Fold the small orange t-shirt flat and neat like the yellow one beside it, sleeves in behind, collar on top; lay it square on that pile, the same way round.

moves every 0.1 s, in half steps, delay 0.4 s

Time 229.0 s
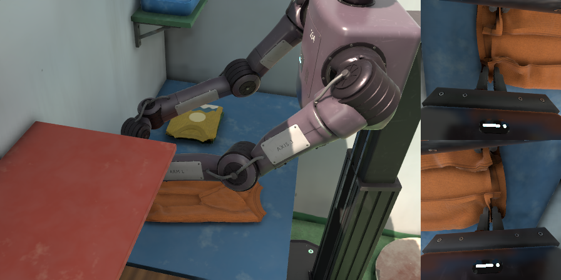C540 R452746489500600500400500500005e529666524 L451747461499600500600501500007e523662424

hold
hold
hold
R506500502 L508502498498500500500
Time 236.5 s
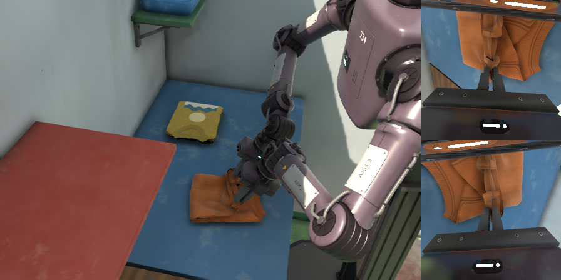C540 R527734489447585500415447501004e568660573 L527734461447585500585553500007e563657377

R508508500500500504500 L508506498500500504500
L506504500
hold
hold
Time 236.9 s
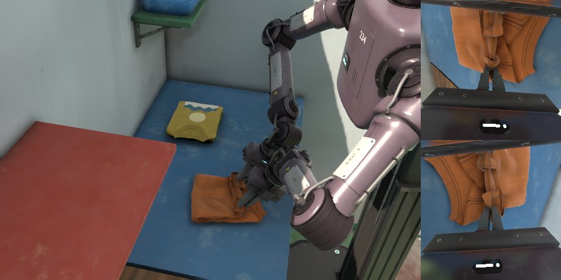C540 R529737489444583500417444500004e561655571 L529737461443582500582557500007e557653380

hold
hold
hold
R502500500 L500500500
hold
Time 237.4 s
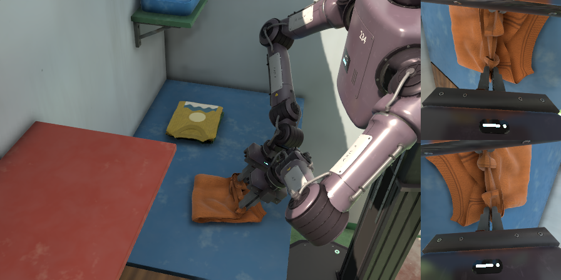C540 R530738489443582500418443500004e559654570 L530738461442582500582558500007e554652381

L502500502
hold
hold
hold
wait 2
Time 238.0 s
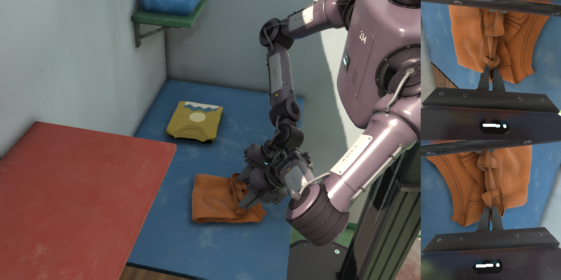C540 R530738489443582500418443500004e559654570 L529738461442582500582558500007e554652381

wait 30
R502498500500500500528 L502498500500500500525
R502496500 L502496500
R502492500 L502492500
R502492500 L502492500
R504494500 L502494500
R506496502 L504496500
R506498502 L506498500
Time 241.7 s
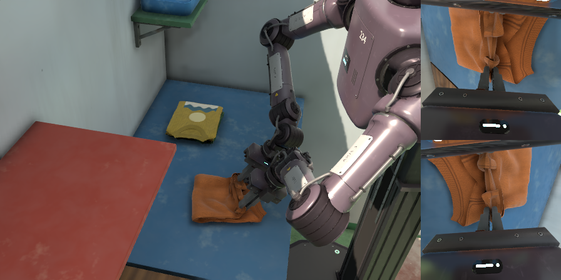C540 R530738489443582500418443500007e559655570 L530738461443582500582557500007e555652381

R506500500 L506498500
hold
R502498500
hold
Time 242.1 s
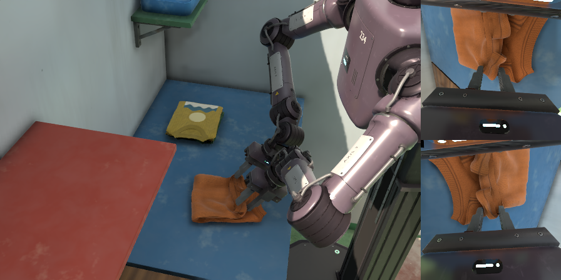C540 R530737489443582500418443500032e559654571 L530737461443582500582557500032e555652380

hold
hold
hold
hold
hold
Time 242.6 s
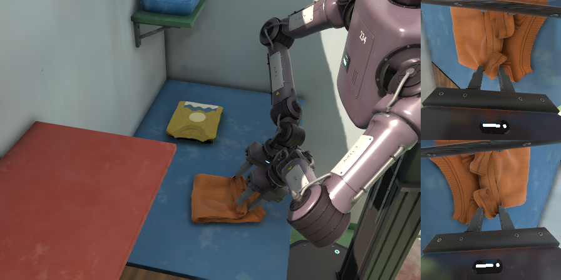C540 R531737489443582500418443500032e559654571 L530737461443582500582557500032e555652381

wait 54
Le514510493
Le526518489
Le528520491
Le526520493
L502500500e528520495
Le528522499
Le530524501
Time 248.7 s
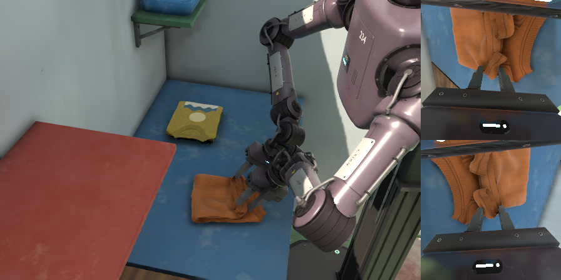C540 R531737489443582500418443500032e559654571 L530737461443582500582557500032e558654379

Le532526501
R502500500500500500540 L502498500500500502540e534528503
R502498498500500498500 L502498502500500498500e540526501
R502498498500500492500 L502498500500500492500
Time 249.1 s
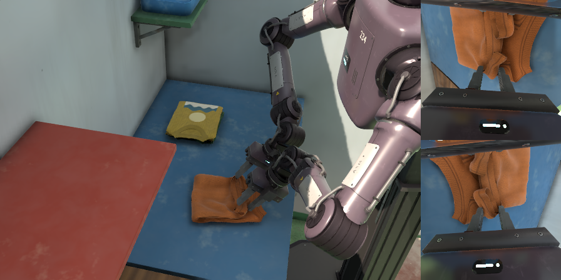C540 R531737489443582500418443500032e559654571 L530737461443582500582557500032e565660378

R502498498499500486500 L500496500499500486500
R500496498499500480500 L500496502499502480500e576532499
R498494498499500478500 L500496502499502478500
R498496502499500478500e589564471 L498494500501500478500
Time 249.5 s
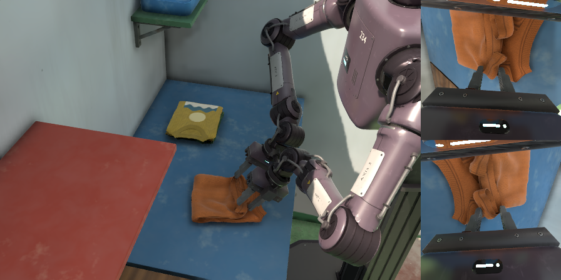C540 R531736488444583500417444500045e560655571 L530737461444583500583556500032e571664379

R496494502499500478500 L498494496501500476500
R494496502501500476500 L496496494499500476500
R494498504501500474500 L496498496499498476500
R494500504501502476500 L496500496499498476500
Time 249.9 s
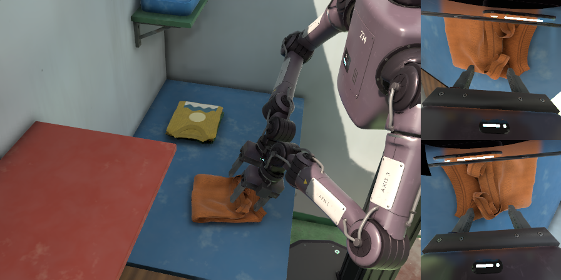C540 R530736488458591500409458500072e577666572 L530736462458591500591542499072e587671379

R496500504501502478500 L496502496499500478500
R494502502501500480500 L496504498499500480500
R494504500501500480500 L496504500499498480500
R492506502501502482500 L494504500499498480500
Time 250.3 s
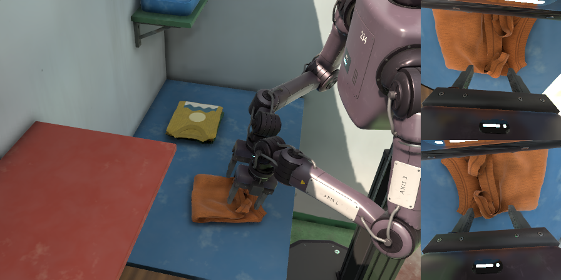C540 R529736489476597499403476500072e597680555 L529736461476597500597524499072e605681394

R496506500499502482500 L494506500499500482500
R498506500499500484500 L498506500499500484500
R500504500502500488500 L500506500500500488500
R502504500502500492500 L502504500500500492500
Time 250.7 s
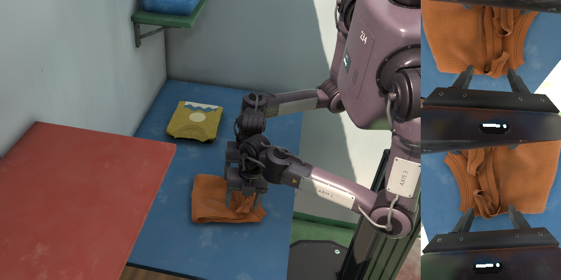C540 R528737489494600500400494500072e604685528 L528737461494600500600506500072e608684414

R506504500500500494500e498498496 L504504502500500494500
R508504500500500496500e504500502 L508504500500500496500
R510504500500500498500 L512504500500500498500
R514502501 L516502501500500498500
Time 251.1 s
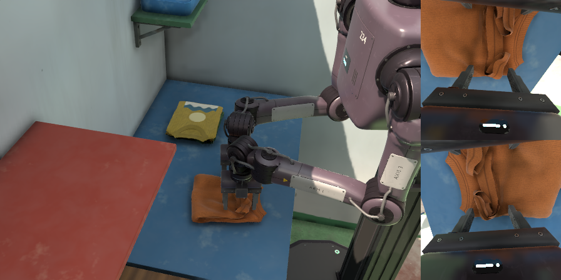C540 R528738489503600500400503500072e602684520 L528739461504600500600496499072e607685420

R516500501 L516500501
R520500499 L518500499
R522500499 L522500499
R524500501 L526500499
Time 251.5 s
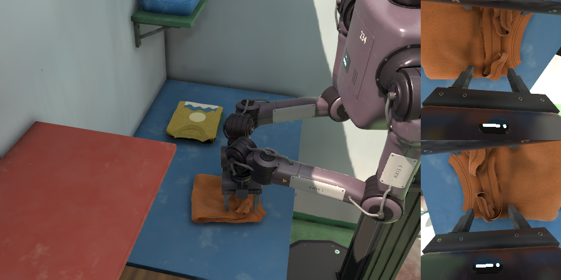C540 R530740489507600500400507500072e604684519 L530740461507600500600493499072e607685422

R526500501 L526500499
R528498499 L528500501
R530500499 L528498501
R526500501 L528500501
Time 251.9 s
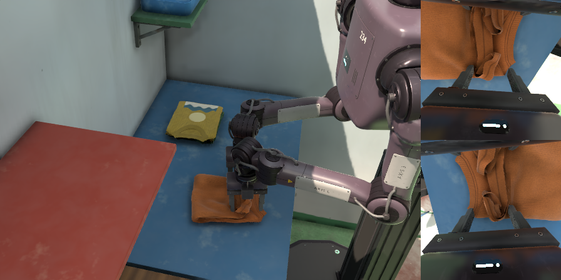C540 R534740489506600500400506500072e608684520 L534740461507600500600493499072e611684420

R526500501 L526500499
R526500499 L528502499
R530502499e523498515 L528502501
R530502501e523498519 L530502501
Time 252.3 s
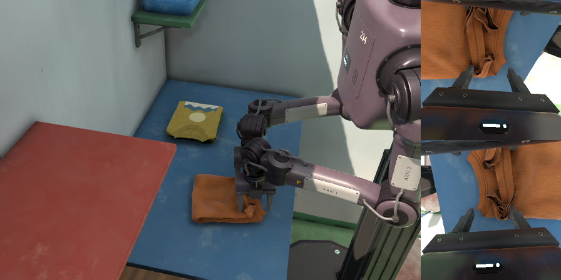C540 R539740489506600500400506500072e612684521 L539740461507600500600493499072e614684419

R532504501e523496517 L532502501
R530502501e521496513 L532502501
R530502499e519496513 L530504499
R528504499e517498513 L526502499
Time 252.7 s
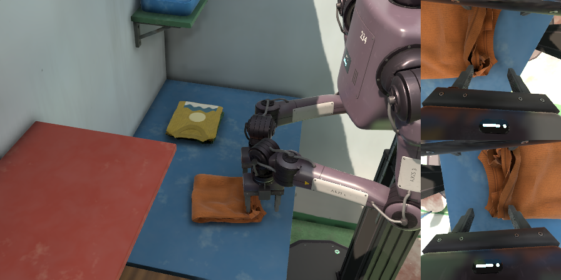C540 R545740489506600500400506500072e616683523 L545740461507600500600493499072e618683416

R526504501e514498511 L524502499
R520502501e512498510 L520502501
R514500499e508498506 L514500501
R508492500e508498498 L508494500
